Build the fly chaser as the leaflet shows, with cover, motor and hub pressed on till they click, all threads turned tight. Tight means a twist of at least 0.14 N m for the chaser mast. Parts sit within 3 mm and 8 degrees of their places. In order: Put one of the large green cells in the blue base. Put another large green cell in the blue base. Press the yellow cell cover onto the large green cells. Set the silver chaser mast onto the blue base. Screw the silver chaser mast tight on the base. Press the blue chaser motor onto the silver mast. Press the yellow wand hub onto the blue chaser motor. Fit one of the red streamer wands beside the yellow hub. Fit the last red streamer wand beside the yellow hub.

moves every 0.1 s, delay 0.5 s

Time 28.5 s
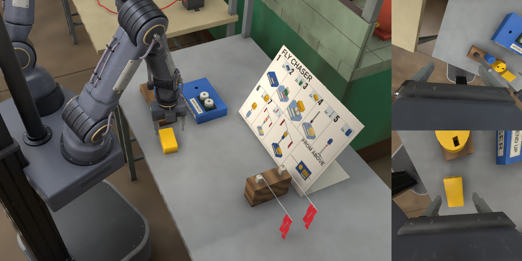C548 R486764491500600500597500525076e478634460 L452720580500600500569500427110e382631561

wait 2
R499510500500499500500
R499521500500498499500
R499525500
R499521499
R499512499
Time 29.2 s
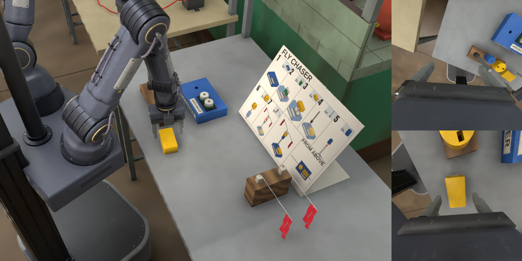C548 R485765491500600500597500525076e479634461 L452720580500600500569500427110e382631561

hold
hold
R500499500500500500460
R500499500500500500460
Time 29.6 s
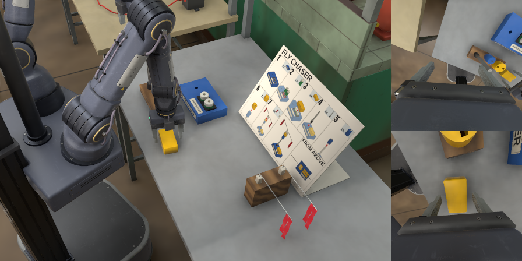C548 R485773491500600499596500527076e483639473 L452720580500600500569500427110e382631561

R499499499500500500460
hold
R499500500501500500460
R500500500501500500460
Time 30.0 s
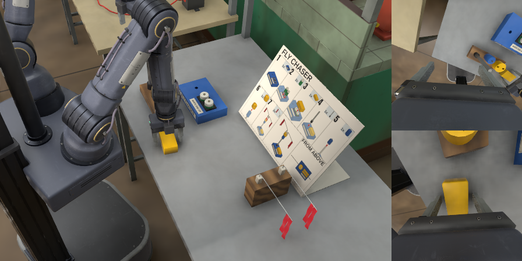C548 R485775491500600500596500527076e483640475 L452720580500600500569500427110e382631560

R500500500500500500490
R499500500500500500490
R499500500500500500490
R499500499
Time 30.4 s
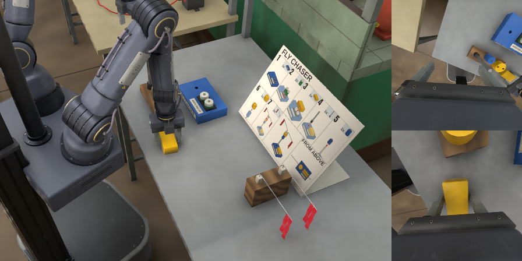C548 R485775491500600500596500527050e483640474 L452720580500600500569500427110e382631561

hold
hold
hold
hold
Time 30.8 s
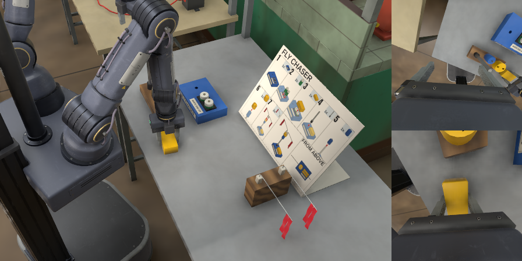C548 R485775491500600500596500527049e483640474 L452720580500600500569500427110e382631561

R499489500
R500477501
R503468504
R505467507500499500500
R510469513500498500500
R515473519500498500500
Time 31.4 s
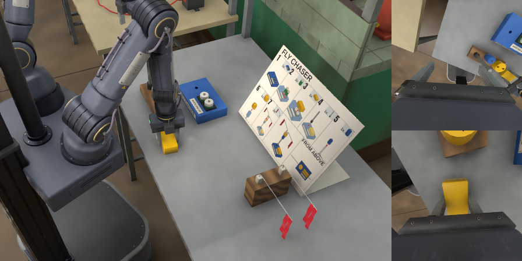C548 R485774491500600500596500527049e483639472 L452720580500600500569500427110e382631561

R521477528500497500500
R527482534500497500500
R530489538500496500500
R532494541501496500500
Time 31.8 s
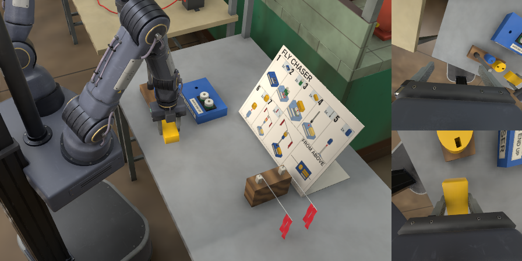C548 R488760494500600500596500528049e478633458 L452720580500600500569500427110e382631561

R532499541501496500500
R532502539501496499500
R531505538500495499500
R527508534500496499500
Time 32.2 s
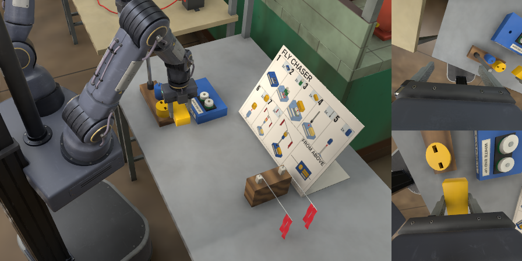C548 R499752508500600499595500533049e480635460 L452720580500600500569500427110e382631561

R519512525
R511513514501499499500
R505508505
R501503501
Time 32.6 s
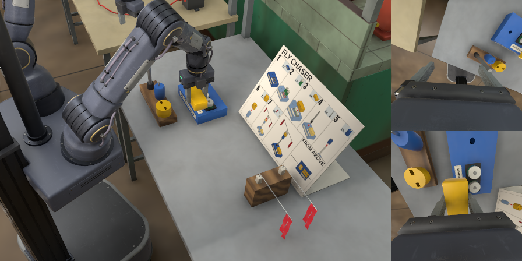C548 R513753526500600500592501539049e489644471 L452720580500600500569500427110e382631560

R500500500500500500500
R499499499
hold
hold
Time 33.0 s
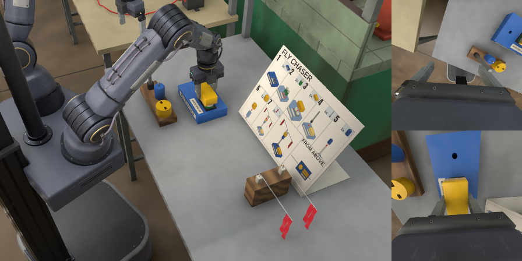C548 R519758533500600500591500541049e493650478 L452720580500600500569500427110e382631560

hold
hold
hold
R500504500
R500509500500499500500
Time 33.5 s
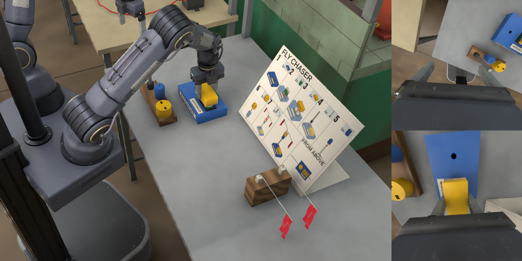C548 R519758533500600500591500541049e493650478 L452720580500600500569500427110e382631560

R500511499
R500509499
R499507500
R499506500
R499506500
R499507499
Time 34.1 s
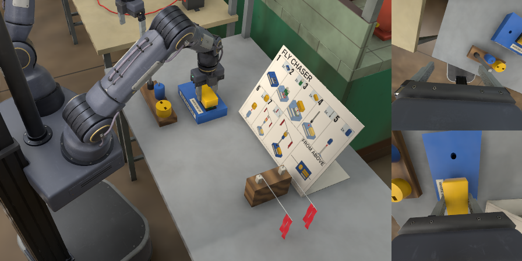C548 R520762533500600500591500542049e494652479 L452720580500600500569500427110e382631560

R499509499
R499513499
R499517499
R499519500
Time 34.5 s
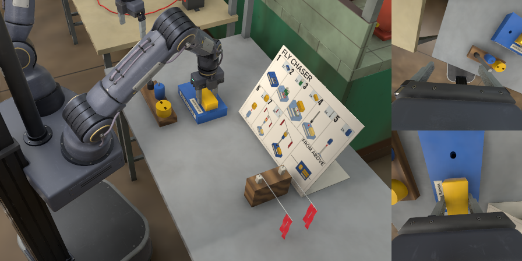C548 R520765533500600500591500542049e495654480 L452720580500600500569500427110e382631560

R499520500
hold
hold
R499514499
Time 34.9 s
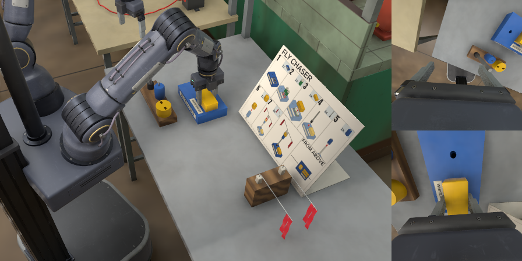C548 R520765533500600500591500542049e495654481 L451720580500600500569500427110e382631561

R499508500
R499502500
R499497500
R499496500
hold
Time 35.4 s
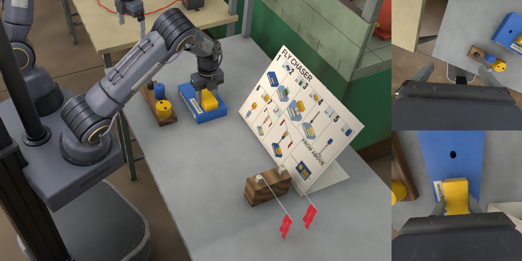C548 R520765533500600500591500541049e495654481 L451720580500600500569500427110e382631561

hold
hold
R499496500500500500515
hold
